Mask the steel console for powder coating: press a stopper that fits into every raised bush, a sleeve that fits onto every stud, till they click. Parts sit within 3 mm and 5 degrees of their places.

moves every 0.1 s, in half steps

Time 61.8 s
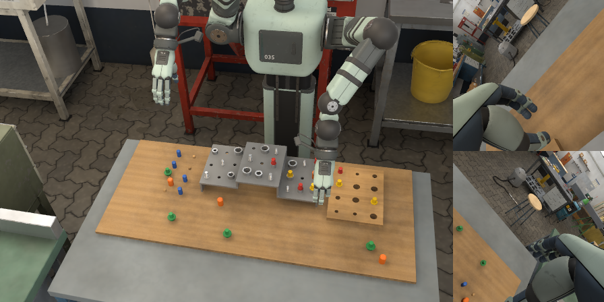C545 R447712523500600500477500403080t513490603i518589604m503590605r489590602e491655604 L550785480500600501515499599030t513482605i520440605m505439605r492466556e592687538

L580520421500494500500
L578522421500494500500
L576520422498494501500
L577520423498494501500
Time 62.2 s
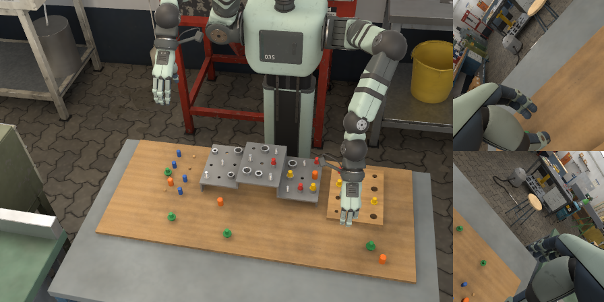C545 R447712523500600500477500403080t513490603i518589604m503590605r489590602e491655604 L566790463499600501511499599030t513482605i520440605m505439605r492466556e598696535

L577520423500494500500
L577520423499494498500
L571520429
L562522437498496501500
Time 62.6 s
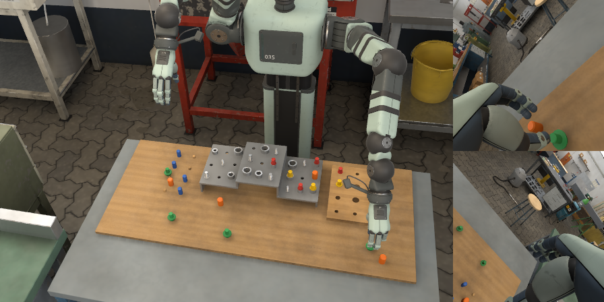C545 R447712523500600500477500403080t513490603i518589604m503590605r489590602e492655604 L582795447500600502507498600030t513482605i520440605m505439605r492466556e598708531

L543524456498496501500
L525524475
L509514492
hold
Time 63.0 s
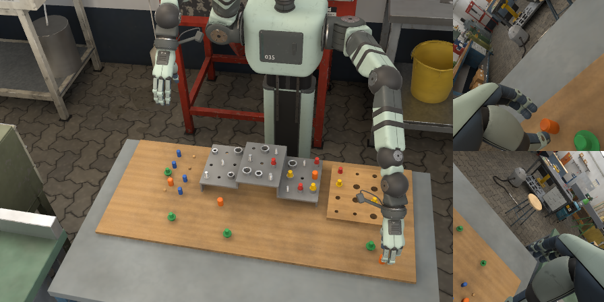C545 R447712523500600500477500403080t513490603i518589604m503590605r489590602e492655604 L589800440499600501506499600030t513482605i520440605m505439605r492466556e597719529

hold
hold
L499498503
hold
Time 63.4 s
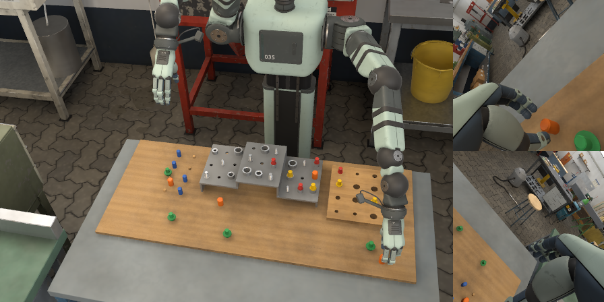C545 R447712523500600500477500403080t513490603i518589604m503590605r489590602e492655604 L589800440499600501506499600030t513482605i520440605m505439605r492466556e597719529

L498508504t500496500i500502500m500503500
L498524504t500494500i500503500m500505500
L498532504i500503500
L498524504t500495500i500504500m500505500
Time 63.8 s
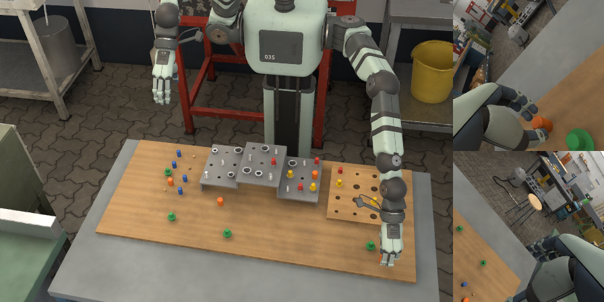C545 R447712523500600500477500403080t513490603i518589604m503590605r489590602e492655604 L589805440499600501506499600021t513477605i520443605m505444605r492466556e596723528

L498512504t500496500m500505500
L499504503t500496500i500503500m500505500
Lt500496500i500503500m500505500
Lt500495500i500503501m500505500
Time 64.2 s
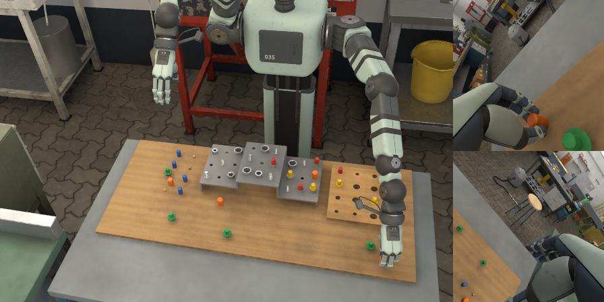C545 R447712523500600500477500403080t513490603i518589604m503590605r489590602e492655604 L589806440499600501506499600013t513473605i520446605m505449606r492466556e595725528

Lt499500500i500504501m501500500
Lt500497499i500500499m500502499
Lt500492498i500502499m500504498r500500498
Lt501493498i500500499m500504498
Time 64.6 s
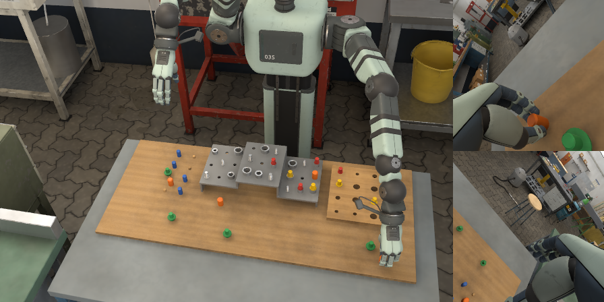C545 R447712523500600500477500403080t513490603i518589604m503590605r489590602e492655604 L589806440499600501506499600012t513472605i520447605m505449606r492466555e595725528

Li500502500r500500497
hold
L498498504r500500498
L496498505i499502499r500499498
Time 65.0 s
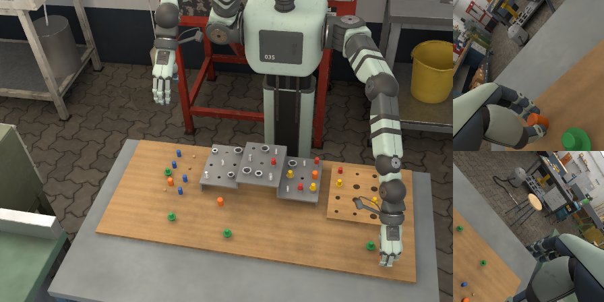C545 R447712523500600500477500403080t513490603i518589604m503590605r489590602e492655604 L589806440499600501506499600011t513472605i520447606m506449605r492466552e595725528

hold
hold
hold
L499476506
L497454507
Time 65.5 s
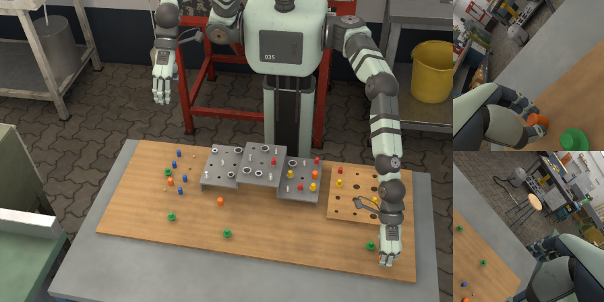C545 R447712523500600500477500403080t513490603i518589604m503590605r489590602e492655604 L588805440499600501506499600012t513472605i520447605m506449605r492465551e596723528

L483434518499500498500
L466434536
L442444555
L428464569500502500500e503434517
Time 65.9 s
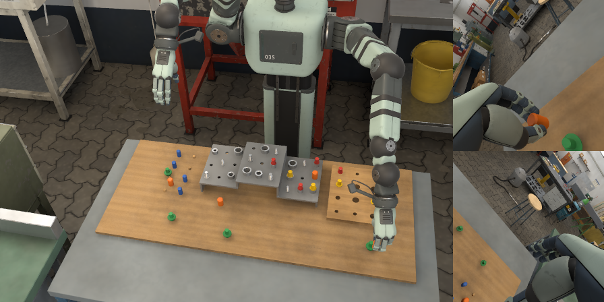C545 R447712523500600500477500403080t513490603i518589604m503590605r489590602e492655604 L582793446500600500505500600012t514472605i520447605m506449605r492465551e597707531

L416474576500504500500
L416476576
L416476576502504499500
L417476575
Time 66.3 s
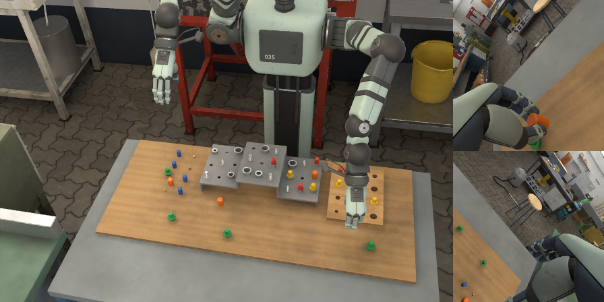C545 R447712523500600500477500403080t513490603i518589604m503590605r489590602e492655604 L565788461500600500508500600012t514472605i520447605m506449605r492465551e596695535

L417476575
L417476575501502502500
L417478575501504502500
L417478575500504500500
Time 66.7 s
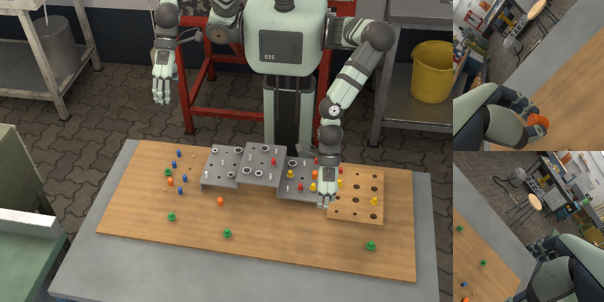C545 R447712523500600500477500403080t513490603i518589604m503590605r489590602e492655604 L548783477499600501510499600012t514472605i520447605m506449605r492465551e588687538

L416476574500504500500e451478512
L416476574
L419478574502502499500
L419478574502504499500
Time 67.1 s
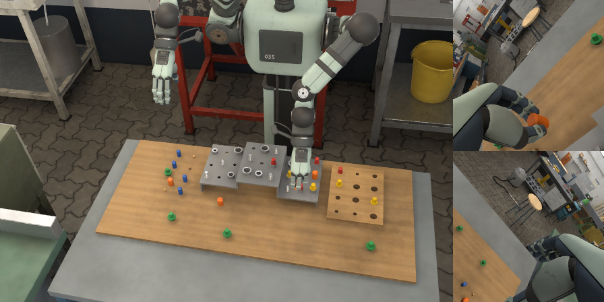C545 R447712523500600500477500403080t513490603i518589604m503590605r489590602e492655604 L530779492500600501512499599012t514472605i520447605m506449605r492465551e577682542

L423480569
L433486563500502500500
L452500547
L470512528
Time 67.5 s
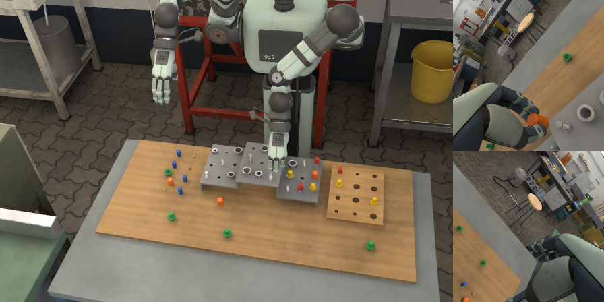C545 R447712523500600500477500403080t513490603i518589604m503590605r489590602e492655604 L516776505500600501514499599012t514472605i520447605m506449605r492465551e566679546

L489512512
L498504504
hold
hold
